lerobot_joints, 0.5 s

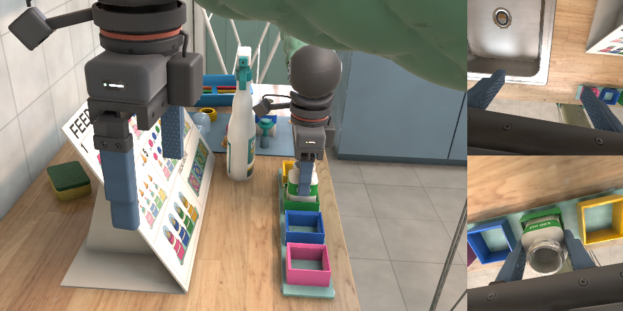R joints 69 19 -99 117 -115 86 -87, 508 115 977, 0 0 -100, 14 -99 0, 51. L joints 68 81 -67 116 87 -92 34, 633 526 1207, 0 0 -100, 0 -100 0, 110. Torso joints 885. Base. Camera 492 874 1430, 17 -86 -48, -98 -20 2
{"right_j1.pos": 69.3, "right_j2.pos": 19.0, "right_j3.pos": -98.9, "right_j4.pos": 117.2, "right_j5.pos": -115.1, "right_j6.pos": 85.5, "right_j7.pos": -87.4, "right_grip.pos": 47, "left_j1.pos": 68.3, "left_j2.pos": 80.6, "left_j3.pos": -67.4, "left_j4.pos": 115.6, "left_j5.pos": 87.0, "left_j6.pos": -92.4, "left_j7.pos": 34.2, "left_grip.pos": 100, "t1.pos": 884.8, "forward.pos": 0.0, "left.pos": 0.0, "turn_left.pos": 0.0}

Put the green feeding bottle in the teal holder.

{"right_j1.pos": 69.1, "right_j2.pos": 19.0, "right_j3.pos": -99.1, "right_j4.pos": 117.1, "right_j5.pos": -115.3, "right_j6.pos": 85.3, "right_j7.pos": -87.4, "right_grip.pos": 60, "left_j1.pos": 68.3, "left_j2.pos": 80.6, "left_j3.pos": -67.4, "left_j4.pos": 115.5, "left_j5.pos": 87.0, "left_j6.pos": -92.4, "left_j7.pos": 34.2, "left_grip.pos": 100, "t1.pos": 884.8, "forward.pos": 0.0, "left.pos": -0.1, "turn_left.pos": 0.0}
